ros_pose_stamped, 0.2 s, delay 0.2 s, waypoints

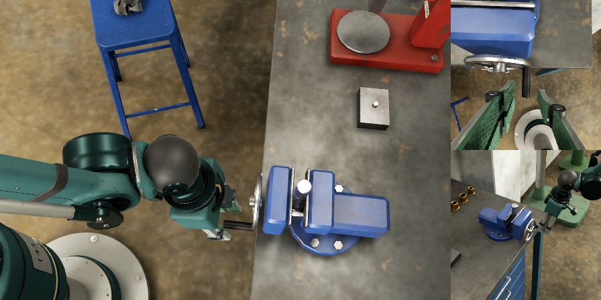R 526 -274 89, 17 -18 -97, -70 -71 1, 46. Camera 402 -444 957, 24 31 -92, 78 -62 -1
pose: {position: {x: 0.5260, y: -0.2741, z: 0.0892}, orientation: {x: 0.918, y: -0.378, z: 0.112, w: 0.051}}
gripper: {position: 0.0463}

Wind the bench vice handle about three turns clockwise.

pose: {position: {x: 0.5097, y: -0.2582, z: 0.1702}, orientation: {x: 0.918, y: -0.378, z: 0.114, w: 0.051}}
gripper: {position: 0.0900}
